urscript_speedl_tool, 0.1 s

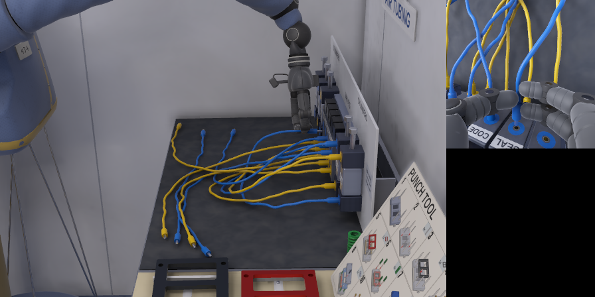R 200 712 1726, 5 93 -36, 1 36 93, 1, tips 0 -15 160, 15 7 161, -15 11 160. Base. Camera 821, -1 40 92, 100 3 0

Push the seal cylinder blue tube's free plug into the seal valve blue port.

speedl(in_tool([-0.021, -0.003, 0.006, 0.00, 0.00, 0.00]), a=5)
rq_move(255)
set_thumb([0.000, 0.012, -0.011])
set_index([0.000, 0.000, 0.000])
set_middle([0.000, 0.000, 0.000])
set_base([0.000, 0.000, 0.00])
